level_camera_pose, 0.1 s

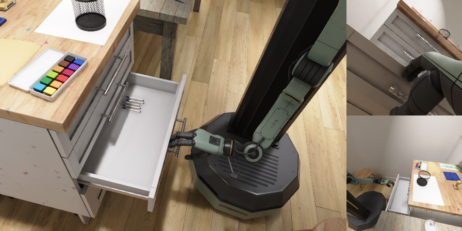R 112 847 509, -68 71 17, -69 -70 17, 79, tips 20 7 149, 31 105 150, 8 105 150, -13 48 79. Camera 1354, 8 78 62, 100 -10 0
R528712377432571517431430517079t500500500i500500500m500500500r500500500

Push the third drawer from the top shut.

R519712379432571515430430516080i500503500m500500499
